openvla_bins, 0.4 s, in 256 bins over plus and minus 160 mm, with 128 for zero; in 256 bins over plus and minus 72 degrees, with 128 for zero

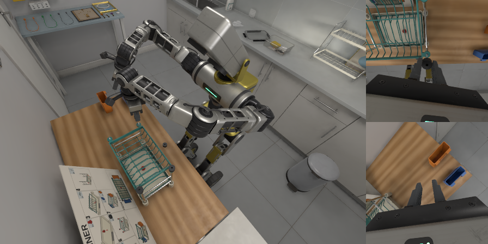R -346 -190 869, -48 54 69, -3 -80 60, 26. L -203 -27 742, -7 60 80, -36 -76 54, 25. Base. Camera 852, 7 -60 -79

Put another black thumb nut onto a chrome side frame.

128 128 128 128 128 128 61 127 140 145 128 128 128 34 128 128 128
